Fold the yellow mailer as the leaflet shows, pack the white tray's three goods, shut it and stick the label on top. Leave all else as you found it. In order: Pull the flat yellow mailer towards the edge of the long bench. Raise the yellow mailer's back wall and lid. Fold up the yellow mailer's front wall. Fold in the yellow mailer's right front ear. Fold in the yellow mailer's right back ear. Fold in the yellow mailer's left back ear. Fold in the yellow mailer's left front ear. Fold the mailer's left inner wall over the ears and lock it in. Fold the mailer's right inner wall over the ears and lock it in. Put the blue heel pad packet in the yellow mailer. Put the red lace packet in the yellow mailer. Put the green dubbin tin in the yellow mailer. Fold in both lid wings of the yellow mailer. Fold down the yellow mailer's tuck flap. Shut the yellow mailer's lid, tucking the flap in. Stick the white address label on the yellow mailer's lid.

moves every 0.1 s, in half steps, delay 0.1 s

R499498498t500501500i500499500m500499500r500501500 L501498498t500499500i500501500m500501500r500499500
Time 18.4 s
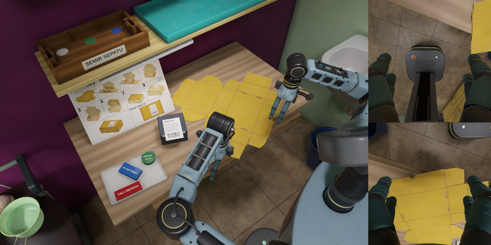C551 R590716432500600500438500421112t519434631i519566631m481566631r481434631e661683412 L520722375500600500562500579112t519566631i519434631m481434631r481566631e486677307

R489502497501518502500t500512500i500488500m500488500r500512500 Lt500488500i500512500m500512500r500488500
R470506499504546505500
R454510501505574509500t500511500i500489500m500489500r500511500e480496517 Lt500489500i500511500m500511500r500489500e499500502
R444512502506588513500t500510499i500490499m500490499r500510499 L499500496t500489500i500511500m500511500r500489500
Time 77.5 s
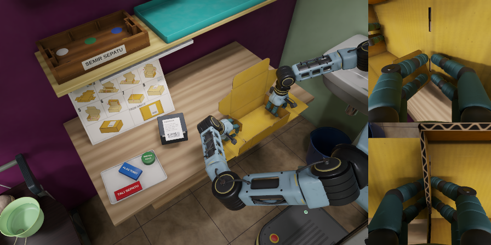C551 R595753459500600500418500443000t517493630i519506630m481506630r481493630e667672455 L540750430553573543438568460003t518509631i519490631m481490631r481510631e525694333

L446492404498496488500
L486494393500484492500
L526496386501470496500
L561498379501462496500e497424344
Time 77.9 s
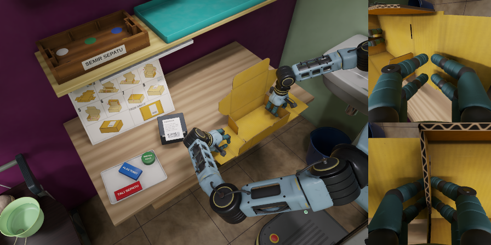C551 R595753459500600500418500443000t517493630i519506630m481506630r481493630e667672455 L531749415556570544444572459003t518509631i519490631m481490631r481510631e523691321

L581498381503458495500
L585498403502464493500
L582502433502470493500
L573504480
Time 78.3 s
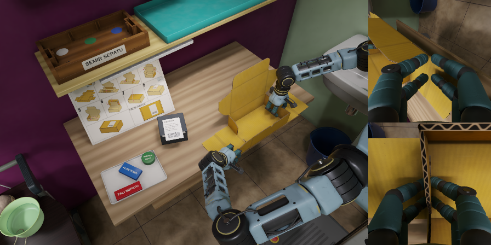C551 R595753459500600500418500443000t517493630i519506630m481506630r481493630e667672455 L541749396546568556455573448003t518509631i519490631m481490631r481510631e523678297

L560508519501494498500
L530506551501506498500
L499504567501516498500
L478498578501528498500
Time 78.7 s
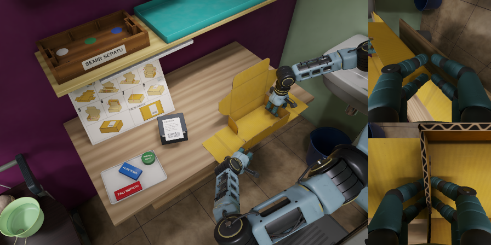C551 R595753459500600500418500443000t517493630i519506630m481506630r481493630e667672455 L551750397545567560460574447003t518509631i519490631m481490631r481510631e523680298

L474492585503538497500
L491484588503542497500m500499500
L512480588502540499500
L536486583495530504500e502532602
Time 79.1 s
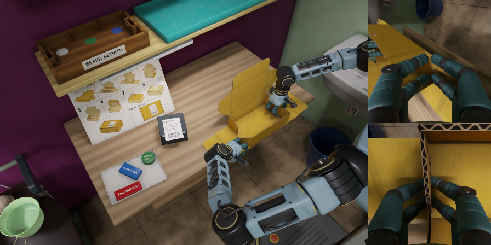C551 R595753459500600500417500443000t517493630i519506630m481506630r481493630e667672455 L548749408556565552453576455003t518509631i519490631m481492630r481510631e523688308

L552496574490522507500m500497501
L563510564484514509500m500496502
L567520555480510510500m500498501
L561522544481506508500
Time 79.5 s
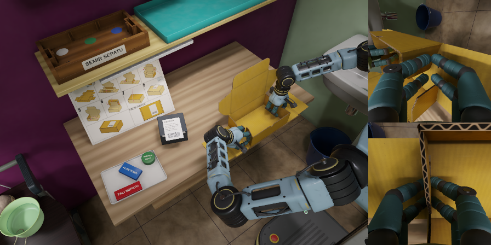C551 R595753459500600500418500443000t517493630i519506630m481506630r481493630e667672455 L554747420561568540444573460000t518510631i519495629m481490631r481510631e524693324

L545518530486504508500i500495502m500501500
L526510517491502505500i500495502
hold
hold
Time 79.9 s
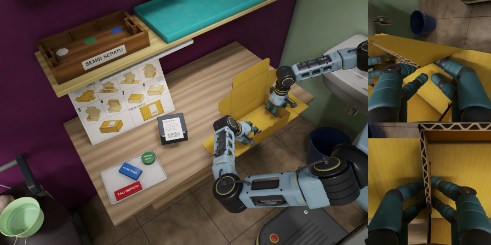C551 R595753459500600500418500443000t517493630i519506630m481506630r481493630e667672455 L562750425560574531440567456002t518510631i519491631m481490631r481510631e526695333

hold
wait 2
L493502496500498500500
L480500489502498501500
L458500477507496502500
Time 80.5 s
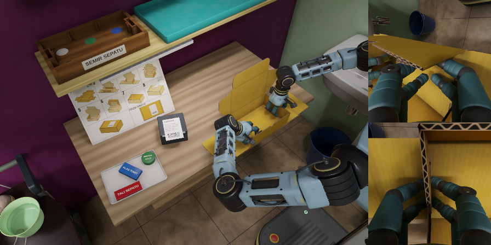C551 R595753459500600500418500443000t517493630i519506630m481506630r481493630e667672455 L562751425559574531440567456004t518510631i519489632m481491631r481510631e526695333

L440500466509496503500t500506500i500494500m500494500r500506500
L426500456510496505500t500514500i500485499m500486500r500513500
L425496452514494510500i500484499
L438492446518486526500t500508500i500486499
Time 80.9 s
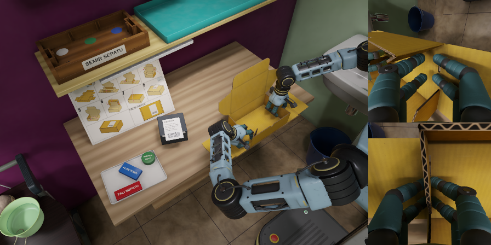C551 R595753459500600500418500443000t517493630i519506630m481506630r481493630e667672455 L554750421557574536440568457015t518515631i519483632m481486632r481514631e524694327

L452490444524476545500t500505500i500495499r500507500
L467490439528470558500t500505501i500502500
L478490434532468565500t500506501i500505500r500501500
L488498426529472567500
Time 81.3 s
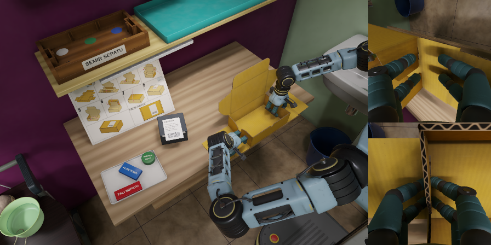C551 R595753459500600500418500443000t517493630i519506630m481506630r481493630e667672455 L543749411532579552430557457030t518520630i519473631m481477631r481524631e522684307

L495506422523476570500t500507501i500503500
L500518416516480573500
L500526416513480576500t501506502
L500534423513480576500t500499500
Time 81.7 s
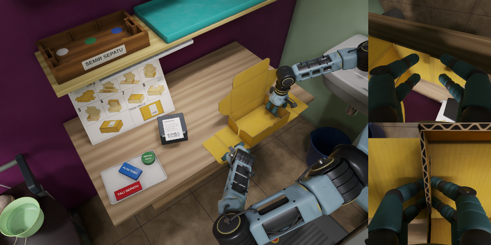C551 R595753459500600500418500443000t517493630i519506630m481506630r481493630e667672455 L541750399498578562419535453032t518525631i519477631m481477631r481523631e523679297

L499542434515480571500t500497500
L497560457518484553500
L495574483519490536500e529570506
L488570510514496519500
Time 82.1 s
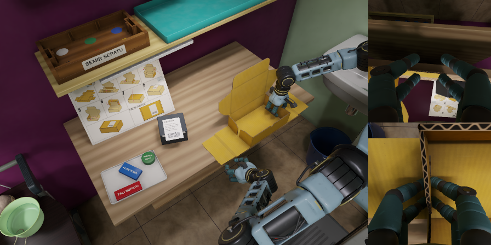C551 R595753459500600500418500443000t517493630i519506630m481506630r481493630e667672455 L539758387460564566417505445030t519524631i519477631m481477631r481523631e529687293

L482552529509500510500
L475526541
L474510544
L481502533
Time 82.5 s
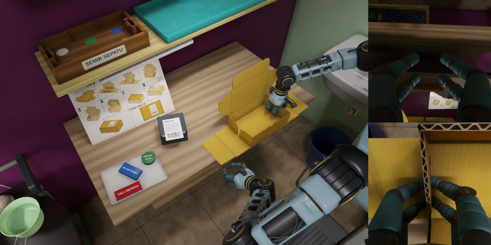C551 R595753459500600500418500443000t517493630i519506630m481506630r481493630e667672455 L536766390456557569417503445030t519524631i519477631m481477631r481523631e530693296

L489500520
hold
hold
hold
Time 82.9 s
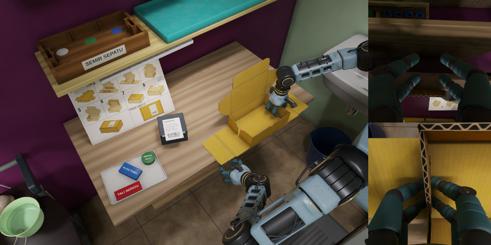C551 R595753459500600500418500443000t517493630i519506630m481506630r481493630e667672455 L533766394456557569417503445030t519524631i519477631m481477631r481523631e530694298

R505528503 L497482503496504499500t500506500i500494500m500494500r500506500
R505530503 L489462505493512498500t500517500i500482500m500482500r500518500
L481434508487524498500t500518500i500482500m500482500r500518500
L477418513479536494500i500486500
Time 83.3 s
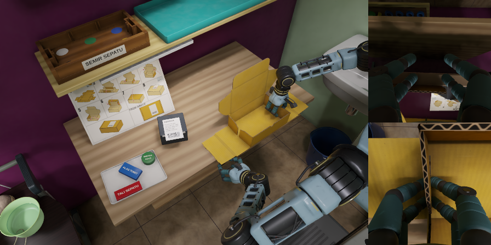C551 R595753459500600500418500443000t517493630i519506630m481506630r481493630e667672455 L532763394459559569415502448049t519534632i519468631m481468632r481532631e529692297

L480408523476548489500m500490499
Rt502514493i500480490 L487406531475554480500m500493499
L497408547479550467500m500495499
L508412562482540455500
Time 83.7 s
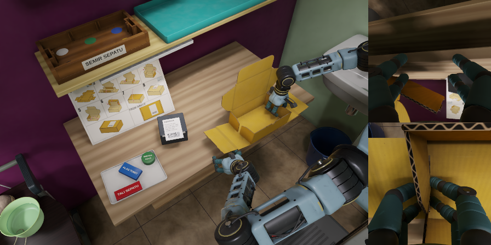C551 R595753459499600500418499443000t517493631i519506629m481505629r481492630e667672455 L530750396481571568404503471067t519542631i519458631m481455631r481541631e524677295

R507532502 L521418575484532448500m500500499
L531424581484526442500m500501500
L536436579479518437500m500503500
L540450576470510434500
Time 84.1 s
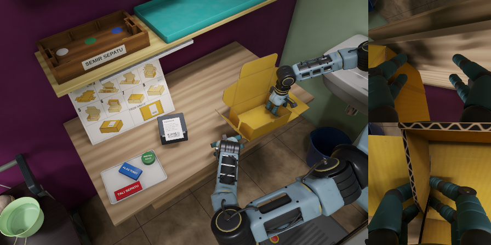C551 R595753459499600500417499444000t517493630i519505629m481505629r481492630e667672455 L533737407513578562405527486068t519542631i519458631m481455630r481542631e521673299

L538462570462502436500m500502501
L536468564455492441500
L531472555449480451500
L525476547446470460500
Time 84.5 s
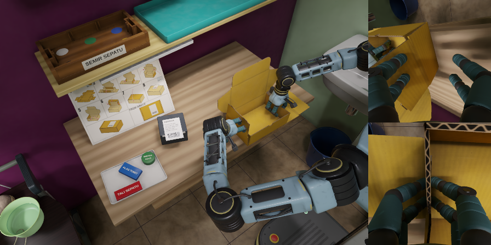C551 R595753459500600500418500443000t517494630i519506630m481506630r481492630e667672455 L540731417541579545420555477068t519542631i519458631m481459631r481542631e519680315

L516484533457474475500
L508492520473484487500
L505498509
hold
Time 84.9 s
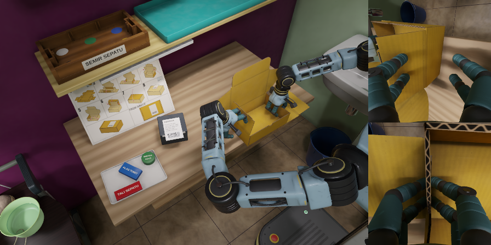C551 R595753459500600500418500443000t517494630i519506630m481505630r481492630e667672455 L542728422548581532432558455066t519542631i519460631m481458631r481542631e519682328

Li500498500
Li500497500
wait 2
L501502504i500496500
hold
L502502506
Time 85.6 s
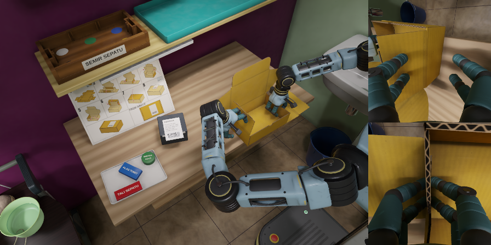C551 R595753459500600500418500443000t517494630i519506630m481505630r481492630e667672455 L542728422548581532432558455067t519542631i519459631m481458631r481542631e519682328

hold
Li500496500
hold
hold
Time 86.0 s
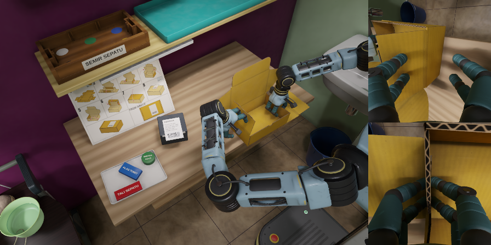C551 R595753459500600500418500443000t517494630i519506630m481505630r481492630e667672455 L542728422548581532432558455068t519542631i519458631m481458631r481542631e519682328

R504528501t502516492i500477487m500477487r500524487 L513500521490502514500
R504526501t502519489i500472482m500473482r500528482 L525498541482506529500e505484572
Rt502520489m500472482r500529482 L545504553470506545500i500497499
R504524501i500471481m500472481r500529481 L557514556465504557500
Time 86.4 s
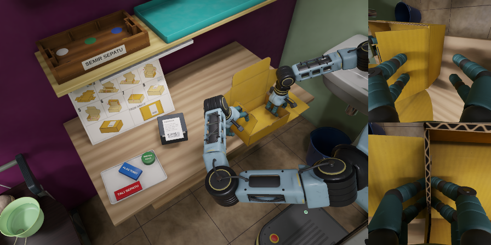C551 R595753459500600500418500443000t517494630i519506630m481505629r481492630e667672455 L544728425542587527427550453068t519542631i519458631m481458631r481542631e519681332

L561528548464502559500
L555538542467500558500i500498500
L540538530478498551500i500501501
L525534520488498543500i500502501
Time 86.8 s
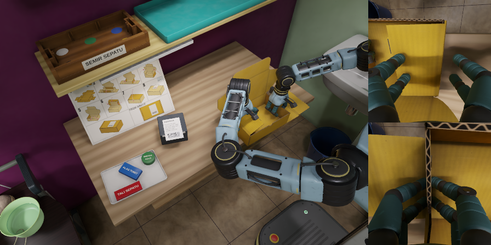C551 R595753459500600500418500443000t517494630i519506630m481505629r481493630e667672455 L552733432514599508416516448071t519542631i519455631m481459631r481542631e524678352

L510532512502498533500
L500534506511500524500t500495500i500505500m500504500r500495500
L495540504518500518500
L490542503519500513500i500505500r500495500
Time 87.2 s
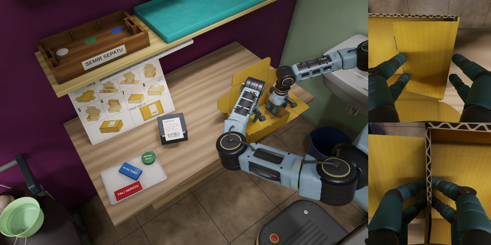C551 R595753459500600500418500443000t517494630i519506630m481505629r481493630e667672455 L554739434494599510415500447064t519539631i519459631m481461631r481539631e528679358

L489540503518500511500t500495500i500505500m500505500r500495500
L487534504518500511500t500495500i500505500m500505500r500495500
L487528504516500512500t500495500i500505500m500505500r500495500
L489524503519500513500t500495500i500499500m500505500r500495500
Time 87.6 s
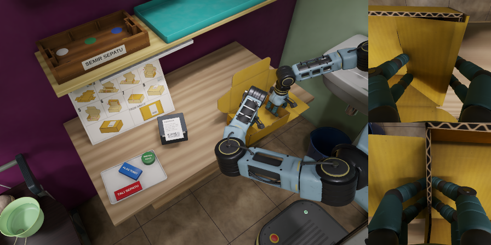C551 R595753459500600500418500443000t517494630i519506630m481505629r481493630e667672455 L552744434489598519415500447056t519534631i519462631m481465631r481534631e527681356

L489520503519500513500t500495500i500499500m500505500r500495500e493502483
L490518503518500511500t500495500m500505500r500495500
L490514503518500511500t500495500m500505500r500495500
L490514503516500510500t500494500m500506500r500495500
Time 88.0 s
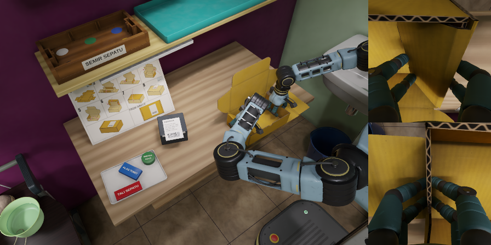C551 R595753459500600500418500443000t517494630i519506630m481505629r481493630e667672455 L550747435482594530415500447051t519528631i519461631m481470631r481529631e526682352

L490512503511498509500t500494500m500501500r500495500
L492510500t500494500r500495500
L491508498t500501500r500495500
L493506498500500500500t500502500r500495500
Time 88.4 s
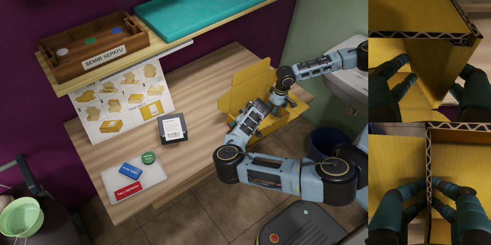C551 R595753459500600500418500443000t517494630i519506630m481505629r481493630e667672455 L549748435478591534415500447046t519523631i519461631m481471632r481524631e525683351

L493504498r500495500
L493502498500500500500r500495500
L493502498r500495500
L494502500r500495500
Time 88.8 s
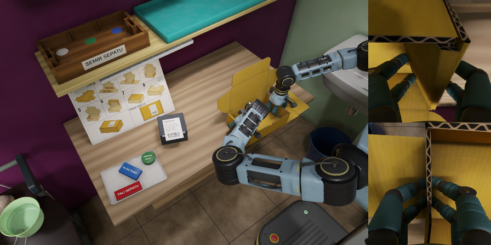C551 R595753459500600500418500443000t517494630i519506630m481505629r481493630e667672455 L548749434479591534415500447048t519525632i519460631m481469632r481518631e525683349

L494502500m500501500r500495500
L494500500t500499499m500501499r500499499
L496500499t500490497i500514499m500515497r500488495
Lt500482494i500528495m500528491r500477488
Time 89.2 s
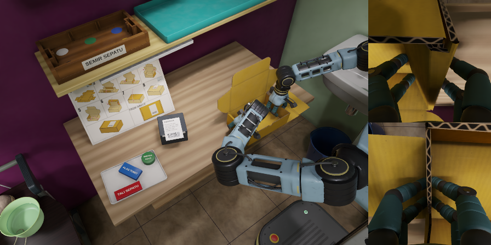C551 R595753459500600500418500443000t517494630i519506630m481505629r481493630e667672455 L547749434478591534415500447045t519523631i519461631m481469631r481514630e524683349

Lt500478492i500537490m500537486r500470483
Lt500485494i500528491m500530487
Lt500491496
Li500513495m500521490
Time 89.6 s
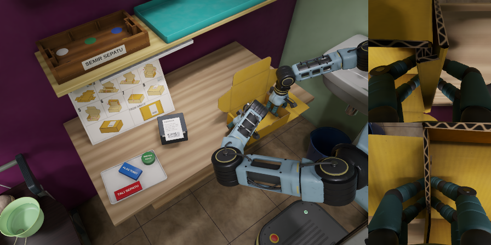C551 R595753459500600500418500443000t517494630i519506629m481505629r481493630e667672455 L545749433478591534416500446004t519508626i519487627m481486628r481506627e524683348

Li500504499m500516492
hold
L506502505505502503500t500498499i500498501m500511495r500484491
R504520501 L507506508515504508500t500501501i500495502m500507498r500488494
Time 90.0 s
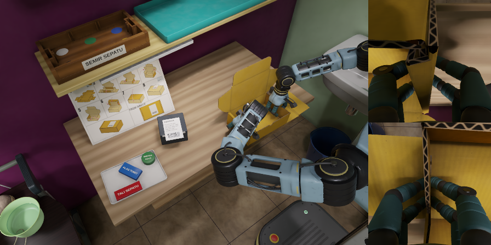C551 R595753459500600500418500443000t517494630i519506629m481505629r481493630e667672455 L545749433478591534416500446005t519508626i519486627m481486628r481506627e524683348

L507510510523504514500t500503501i500492502m500504498r500490495
R504518499 L507512510528504517500t500504502i500496501m500501500r500492496
L507514508528502517500i500497501m500499500r500493497
L506514506530502516500t500502501m500503499r500492496
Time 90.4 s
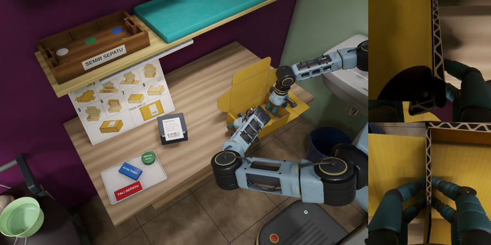C551 R595753460500600500418500443000t517494630i519506630m481505629r481493630e667672455 L545750435471584546415500447015t519511627i519480629m481485628r481508628e524685346

L506512505525502513500t500500499i500502500m500506498r500489495
L506512505516502510500t500492499i500508498m500512496r500482493
Lt500492498i500509497m500512496r500481492
R501502502 L501500502500500500500r500480492
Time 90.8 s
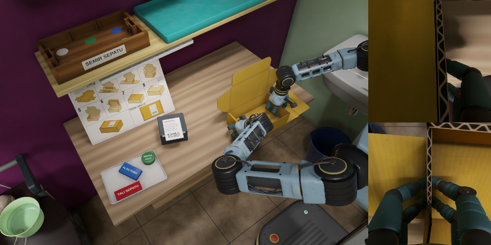C551 R595753459500600500418500443000t517494630i519506630m481505629r481493630e667672455 L545750435468579553415500448007t519509628i519486627m481487628r481508629e524686344

Lt500494498r500481491
Li500503499
Lm500513495
Lm500514494
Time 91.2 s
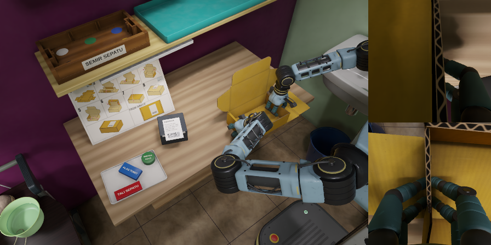C551 R595753460500600500418500443000t518494630i519506630m481505629r481493630e667672455 L545750435468580552415501447006t518508628i519486627m481486629r481506629e524686344

R502498499 Lt500497498i500502499m500511495r500485492
Lt500498499i500501500m500510496r500486493
hold
R502500499
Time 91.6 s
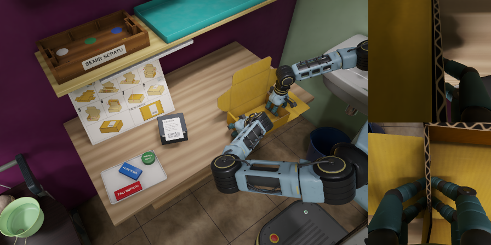C551 R595753460500600500418500443000t518494630i519506630m481505630r481493630e667672455 L545750435468579552415501447006t518508628i519485628m481486629r481506630e524686344

hold
Rt501511495i500484492m500485492r500516492 L504496499500502500500t500499500i500501500m500505498r500493497
Rt499500500i500499500m500500499r500501500 L506484500498502501500t500500499i500500499m500501500r500501500
R504494501500502500500t500498500i500502500m500502500r500498500 L509478502491502497500t500502500i500498500m500498500r500502500
R507482502500506500500t500496500i500504500m500504500r500496500 L511482503478500490500t500504500i500496500m500496500r500504500
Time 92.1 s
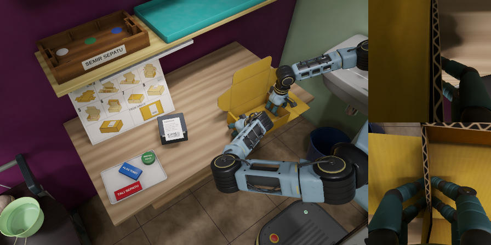C551 R595753460500600500418500443000t517493630i519508630m481507630r481492630e667672455 L545749435469580552415500448008t518509628i519485628m481485629r481508630e524686344

R509462503500510500500t501489500i500511500m500511500r500489500 L511492501466500485500t500513502i500488502m500488501r500517500
R510442505500510500500t501484500i500515500m500515500r500484500 L513498500461498481500t500525503i500476503m500475502r500533500
R509422503t501488501i500512501m500512501r500488501 L512502498459498481500t500523503i500480503m500481502r500527501
R507404502500504500500t501494501r500494501 L512502498458498479500t500516501i500488502m500488501r500516500
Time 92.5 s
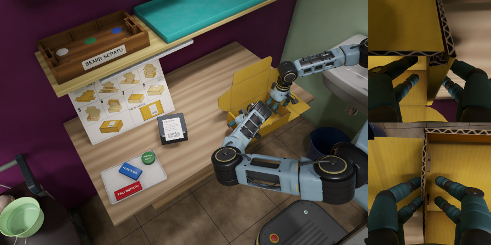C551 R596745461500600500415500448026t518478631i519520631m481520630r481478631e670668456 L547748436476591534415498447048t518531631i519467631m481466631r481533631e525683350

R515404502504502507500 L512504498456500480500
R531424507508502519500 L512504498458500479500i500499500
R557454514515504535500e614478505 L512504498459498481500i500499500m500499500
R581484519521506550500m500501500 L510506499461498481500
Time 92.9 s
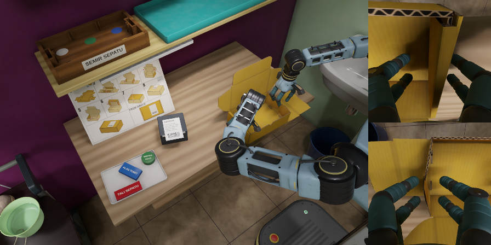C551 R600732462492600504414495449030t519477631i519523631m481522631r481477631e681663458 L549749435487599511415495448058t518537631i519463631m481463631r481538631e529682358

R598506514528508558500 L510510499468498485500
R607524503534506559500 L508516498
R610540483544504547500 L505522496491500497500
R609558461555504529500 L501526498
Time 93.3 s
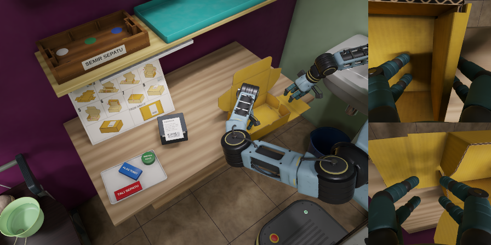C551 R614733465465591520416478450030t519477631i519523631m481523631r481477631e704664454 L551751435494600497415493448059t518538631i519462631m481463631r481538631e533683363

R606570443561506515500 L499524498
R601578434567508507500
R586582440562508506500
R566590455554506507500 L497516497m500498500
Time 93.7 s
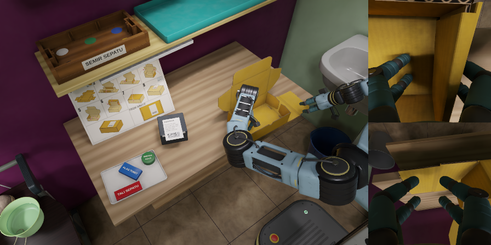C551 R632745457458576549416488447030t519477631i519523631m481523631r481477631e722670444 L551752435495600497415495448058t518538631i519463631m481464631r481538631e534684364

R539594471542504508500e469568501 Li500498501m500497501
R515598489530502510500e453568510 Li500497501
R496584507519500509500
R482560524 Lm500496501
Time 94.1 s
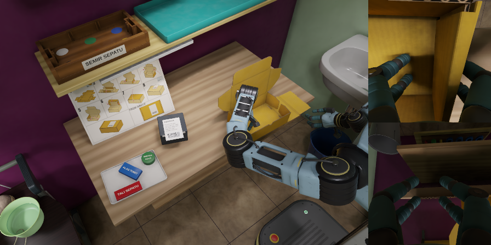C551 R639760453456560567415497447030t519477631i519523631m481523631r481477631e719681443 L551752435496600498414495448058t518538631i519463630m481464630r481538631e534684364

R476534537505500503500 Li500497501
R472514544
R476502539 Li500496501
R485498526 Lm500496501
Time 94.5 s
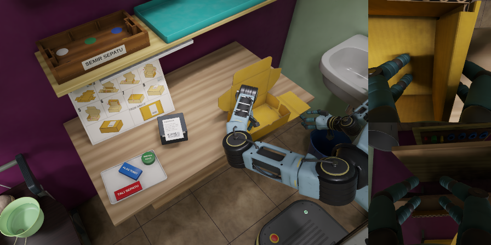C551 R635766459455557569415497447030t519477631i519523631m481523631r481477631e714686444 L551752435496600498414495449058t518538631i519463631m481463631r481538631e534684364

Lm500495501
Li500496502m500495502
hold
hold
Li500496501m500495501
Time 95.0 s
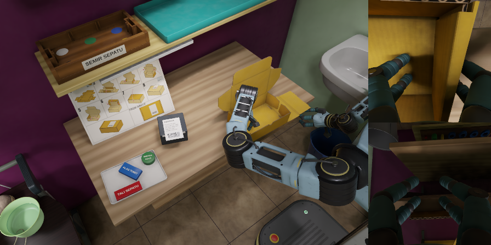C551 R634766461455557569415497447030t519477631i519523631m481523631r481477631e713686445 L551752435496600498414495449059t518538631i519463631m481463631r481538631e534684363

hold
R499502502 Li500495501m500494501
hold
Lm500494500
R500502500 Li500495500
hold
Lm500494500
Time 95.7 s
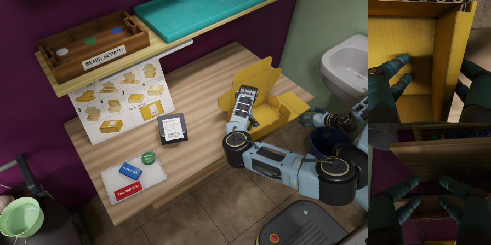C551 R634766462455557569415497447030t519477631i519523631m481523631r481477631e713686445 L551752435496600498414496449059t518537631i519462631m481462631r481538631e534684363

hold
R502490499499498498500t500489500i500512500m500512500r500489500 L499518498
R504474499499498496500t500481500i500519500m500519500r500481500 L499524498
R507450504495490491500 L499526498
R507428515490478486500
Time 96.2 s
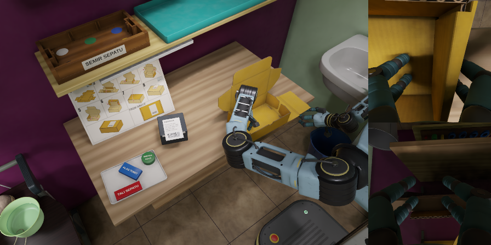C551 R634765461455558568415497447047t519468632i519531632m481531631r481469632e714685445 L551752435496600498414496449059t518538631i519462631m481462631r481538631e534684363

R499412525483460484500m500507500
R488404529473446485500m500505500 Lm500493501
R468402526464444492500
R448404520454452501500
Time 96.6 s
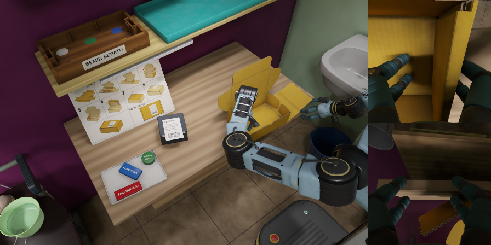C551 R635753464451568555426500433067t519458631i519541631m481544631r481458631e724673442 L551752435497600498414496448059t518538631i519462630m481463631r481538631e534684363

R429410513447464510500
R417418510443472513500m500499500e468462531 Li500495502
R414430507438480510500e445466546
R416444507432488504500m500498500e427470556 Lm500492502
